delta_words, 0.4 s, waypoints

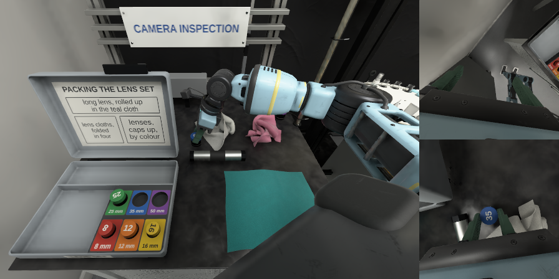R -46 422 443, -38 93 1, 2 0 100, 37. L -545 181 -84, 0 100 0, 87 0 50, 110. Base. Head -30 45. Camera 464, 0 71 71, 100 0 0

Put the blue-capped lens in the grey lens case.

R right 1 up 39 near 2 close 5 B500500500
